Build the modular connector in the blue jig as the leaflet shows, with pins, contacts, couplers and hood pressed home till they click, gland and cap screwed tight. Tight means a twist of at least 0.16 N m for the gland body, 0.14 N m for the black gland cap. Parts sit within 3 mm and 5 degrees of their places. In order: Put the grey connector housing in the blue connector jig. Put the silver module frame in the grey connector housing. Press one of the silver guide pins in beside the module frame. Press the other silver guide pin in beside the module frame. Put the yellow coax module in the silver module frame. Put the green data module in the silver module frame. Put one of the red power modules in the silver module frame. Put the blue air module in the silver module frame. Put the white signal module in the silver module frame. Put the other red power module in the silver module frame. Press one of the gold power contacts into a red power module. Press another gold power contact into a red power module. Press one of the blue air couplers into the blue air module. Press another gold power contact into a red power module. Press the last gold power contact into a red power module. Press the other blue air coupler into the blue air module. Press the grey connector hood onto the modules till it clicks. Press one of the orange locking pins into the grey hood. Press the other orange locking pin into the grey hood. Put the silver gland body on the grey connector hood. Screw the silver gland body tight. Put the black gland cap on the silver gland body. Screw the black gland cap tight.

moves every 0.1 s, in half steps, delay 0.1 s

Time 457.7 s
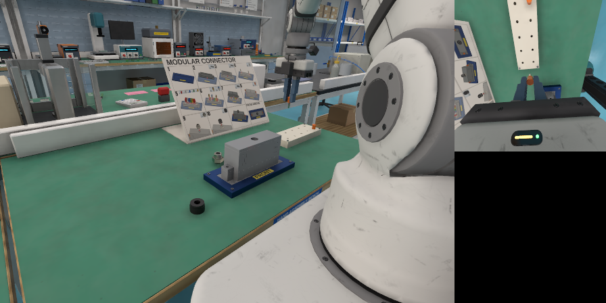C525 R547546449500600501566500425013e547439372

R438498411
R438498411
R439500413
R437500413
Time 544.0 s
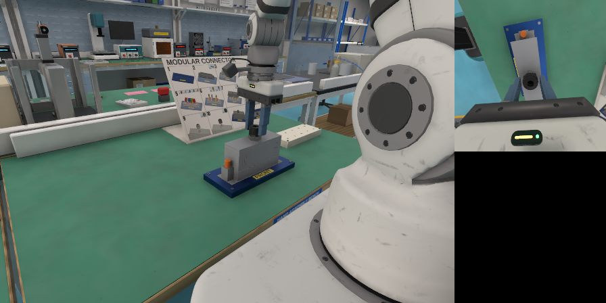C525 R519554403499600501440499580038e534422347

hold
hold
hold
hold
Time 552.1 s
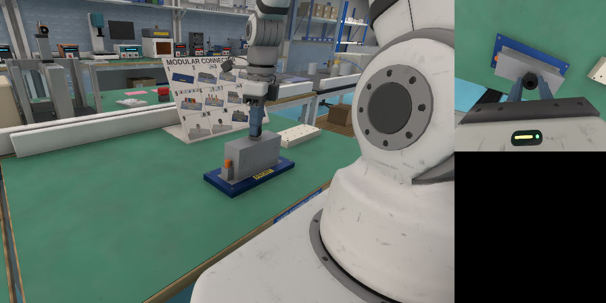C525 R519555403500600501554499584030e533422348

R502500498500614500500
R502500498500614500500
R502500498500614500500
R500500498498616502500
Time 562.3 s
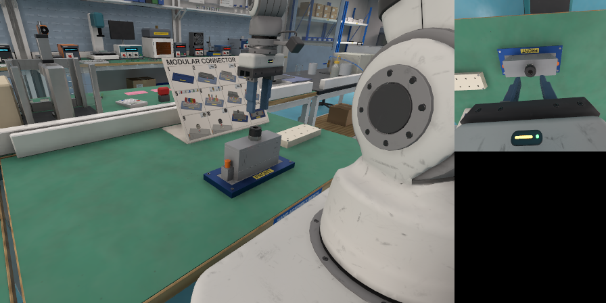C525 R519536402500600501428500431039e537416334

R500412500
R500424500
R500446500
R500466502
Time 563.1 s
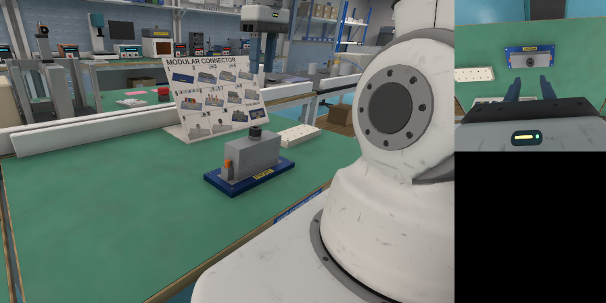C525 R519518402500600500428500431039e539413324

hold
hold
hold
hold
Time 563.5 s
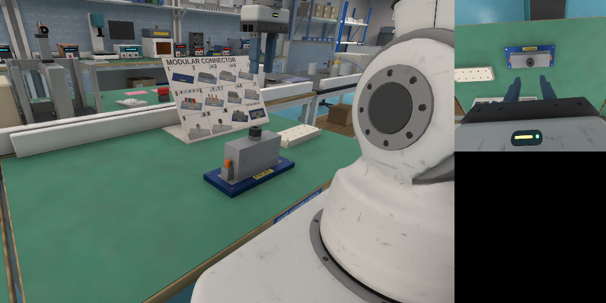C525 R519518402500600500428500431039e539413324

hold
hold
hold
hold
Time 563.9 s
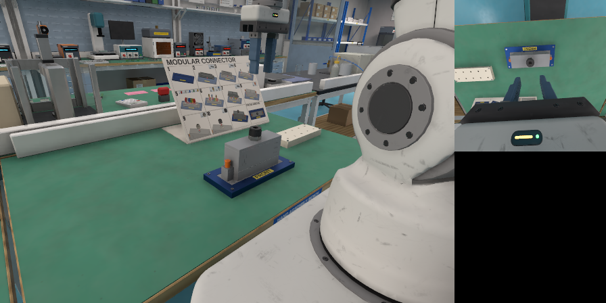C525 R519518402500600500428500431039e539413324

done
